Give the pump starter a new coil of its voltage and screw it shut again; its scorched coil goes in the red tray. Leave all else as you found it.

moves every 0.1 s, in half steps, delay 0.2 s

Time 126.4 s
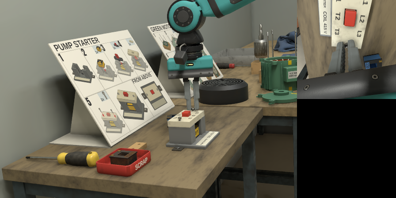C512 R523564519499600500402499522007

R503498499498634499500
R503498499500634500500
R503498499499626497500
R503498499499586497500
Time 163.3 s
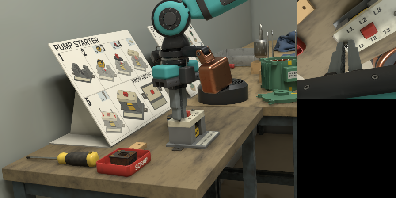C512 R513564498500600500581500559007

R500498500501632503500
R500496500501634503500
R500498500501634503500
R500498500501632503500
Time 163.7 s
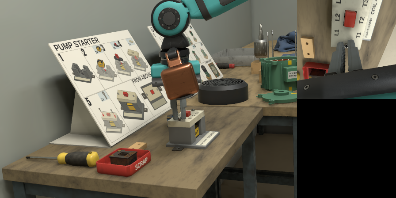C512 R513564498501600500598499480007

R502496501501632503500
R502496501501632503500
R502496501501632503500
R500498500500632500500
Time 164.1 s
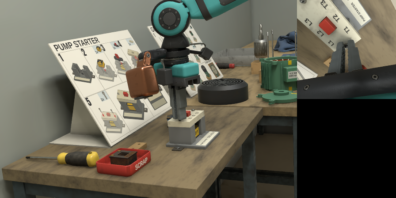C512 R513564498500600500551500414007

R500496500500632500500
R500496500500634500500
R500496500502634501500
R502496501502632501500
